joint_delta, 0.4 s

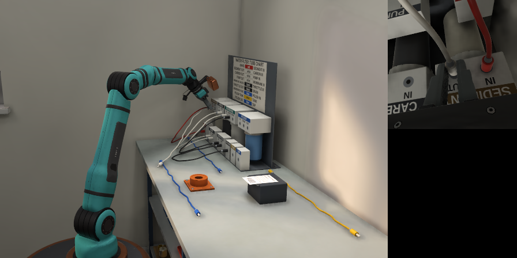R joints -42 17 79 -30 60 55, 767 509 201, 60 -5 -80, 6 100 -1, 14. Camera -33 -1621 623, 30 92 -24, 95 -31 0

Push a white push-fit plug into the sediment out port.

R508510488503493492486
